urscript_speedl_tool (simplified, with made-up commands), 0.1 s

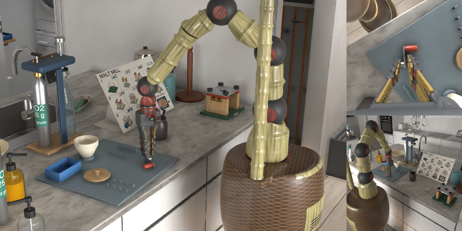R -99 926 1965, 0 100 0, -85 0 -52, 20. Base. Camera 990, 0 36 93, 100 0 0

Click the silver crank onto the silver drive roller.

speedl(in_tool([0.003, 0.005, 0.072, 0.00, 0.00, 0.00]), a=5)
rq_move(216)
set_base([0.000, 0.000, 0.00])
